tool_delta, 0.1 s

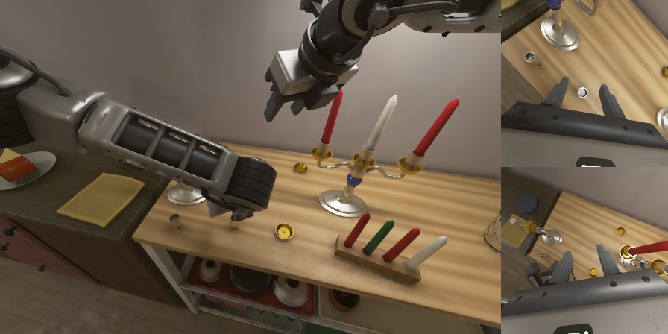R 60 176 343, -24 83 50, 90 0 43, 46. L -46 376 293, -22 83 51, 92 0 38, 58. Base. Head -5 43. Camera 480, 0 68 74, 100 0 0

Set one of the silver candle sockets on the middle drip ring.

R499501500500500500500 L500500500500500500500 B500500511
